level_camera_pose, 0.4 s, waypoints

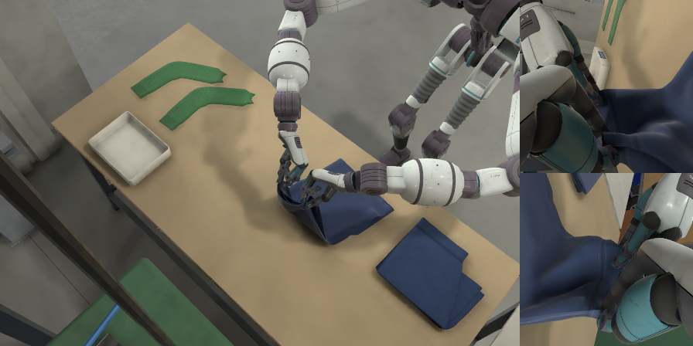R 38 1497 803, -50 73 -47, 65 -5 -75, 0, tips 22 58 152, 24 78 154, 9 56 78. L 121 1497 720, -56 72 -41, 66 9 -75, 0, tips 23 -46 152, 25 -69 154, 9 -56 79. Base. Camera 1677, -2 88 48, 100 2 0
R510874451450573453565495425000t500500500i500500500m500500500 L530874430444572459566509425000t500500500i500500500m500500500 B500500500

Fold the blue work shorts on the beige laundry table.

R517866457442560445566495425001t504530484i506468487m500499501 L538866436436559451565509425000t503467486i506531485
